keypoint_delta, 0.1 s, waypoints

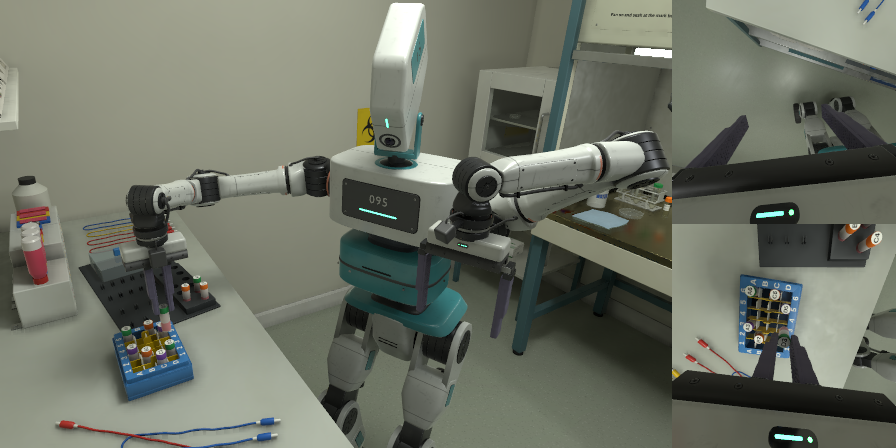R -382 623 926, 0 100 1, 86 -1 51, 20. L 227 502 729, 0 100 0, -83 0 56, 128. Base. Camera 781, 1 41 91, 100 -2 0

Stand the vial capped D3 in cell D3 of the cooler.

R501506494516499509481499489 L499499500 B500500500
